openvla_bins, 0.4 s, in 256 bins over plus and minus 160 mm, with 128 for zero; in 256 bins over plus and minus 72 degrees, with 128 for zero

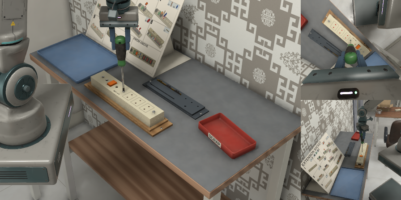R -90 -167 1434, 1 80 60, -100 -1 3, 31. Base. Camera 951, -1 -80 -60

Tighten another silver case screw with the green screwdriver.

128 123 123 127 85 96 50 128 128 128
